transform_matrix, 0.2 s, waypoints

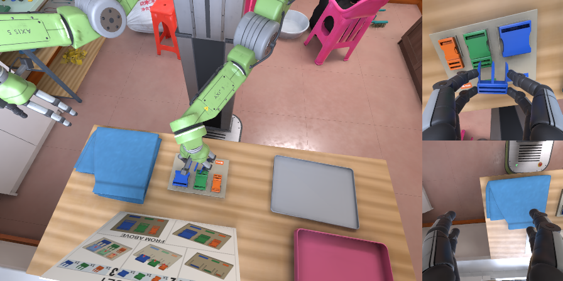R 400 -396 257, 0 0 -100, 0 100 0, 126, tips 18 -74 147, 18 74 147, -18 74 147, -18 -74 147. L 395 55 62, 1 2 -100, -16 -99 -2, 47, tips 18 32 146, 18 -31 146, -18 -34 146, -18 34 146. Base. Camera 603 161 733, -41 -10 -91, -21 98 -2
right matrix: -1.000 0.000 -0.002 0.400 0.000 1.000 -0.001 -0.396 0.002 -0.001 -1.000 0.257; gripper: 0.126; thumb: 0.018 -0.074 0.147; index: 0.018 0.074 0.147; middle: -0.018 0.074 0.147; ring: -0.018 -0.074 0.147
left matrix: 0.987 -0.159 0.006 0.395 -0.159 -0.987 0.018 0.055 0.003 -0.018 -1.000 0.062; gripper: 0.047; thumb: 0.018 0.032 0.146; index: 0.018 -0.031 0.146; middle: -0.018 -0.034 0.146; ring: -0.018 0.034 0.146
base: 0.000 0.000 0.000

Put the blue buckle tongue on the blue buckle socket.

right matrix: -1.000 0.000 -0.001 0.399 0.000 1.000 0.000 -0.395 0.001 0.000 -1.000 0.257
left matrix: 0.999 0.050 0.001 0.390 0.050 -0.999 0.007 -0.001 0.002 -0.007 -1.000 0.047; gripper: 0.032; thumb: 0.018 0.025 0.145; index: 0.018 -0.021 0.144; middle: -0.018 -0.021 0.144; ring: -0.018 0.021 0.144
